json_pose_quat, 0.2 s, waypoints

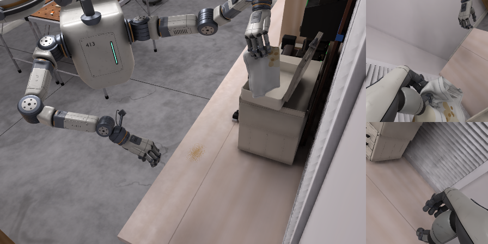R 452 70 298, 8 12 -99, 47 87 14, 36, tips 15 21 125, 21 72 125, 4 72 125, -13 73 122, -28 75 109. L 423 524 634, 26 20 -94, -63 78 0, 0, tips 18 -48 121, 22 -62 126, 4 -57 124, -13 -54 122, -27 -56 109. Camera 1235 44 1207, -71 16 -69, 30 95 -9
{"right": {"position": [0.452, 0.070, 0.298], "rotation": [0.023, 0.242, 0.968, 0.066], "gripper": 0.036, "thumb": [0.015, 0.021, 0.125], "index": [0.021, 0.072, 0.125], "middle": [0.004, 0.072, 0.125], "ring": [-0.013, 0.073, 0.122], "little": [-0.028, 0.075, 0.109]}, "left": {"position": [0.423, 0.524, 0.634], "rotation": [0.157, -0.330, 0.929, 0.054], "gripper": 0.000, "thumb": [0.018, -0.048, 0.121], "index": [0.022, -0.062, 0.126], "middle": [0.004, -0.057, 0.124], "ring": [-0.013, -0.054, 0.122], "little": [-0.027, -0.056, 0.109]}}

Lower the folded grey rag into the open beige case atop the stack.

{"right": {"position": [0.452, 0.069, 0.298], "gripper": 0.035, "thumb": [0.014, 0.021, 0.125], "middle": [0.004, 0.073, 0.125], "little": [-0.027, 0.075, 0.109]}, "left": {"position": [0.422, 0.533, 0.635], "rotation": [0.162, -0.328, 0.928, 0.061], "thumb": [0.019, -0.070, 0.108], "index": [0.020, -0.041, 0.118], "middle": [0.004, -0.051, 0.121], "little": [-0.028, -0.056, 0.109]}}
